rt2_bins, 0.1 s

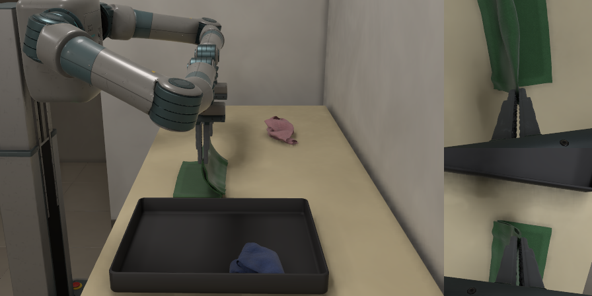R 452 -132 120, 0 1 -100, -100 1 1, 5. L 452 134 118, 0 0 -100, -100 0 0, 5. Base. Camera 555 -1579 653, -3 94 -33, 100 3 -1

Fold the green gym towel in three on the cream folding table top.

0 125 128 126 128 127 128 243 125 128 126 128 128 128 242 128 128 128
